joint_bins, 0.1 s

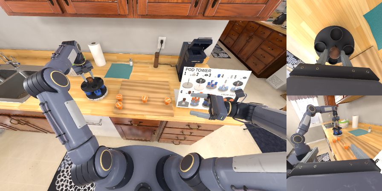R joints 33 0 -6 119 54 92 52, 332 -217 1163, 26 95 -18, 96 -28 -7, 110. L joints 18 39 0 47 -19 88 29, 563 448 1079, 0 0 -100, 73 -68 0, 43. Torso joints 539. Base. Camera 49 6 1547, 63 5 -77, 8 -100 0

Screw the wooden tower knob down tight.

128 128 128 128 128 128 128 255 125 128 121 128 133 128 166 100 128 128 128 128
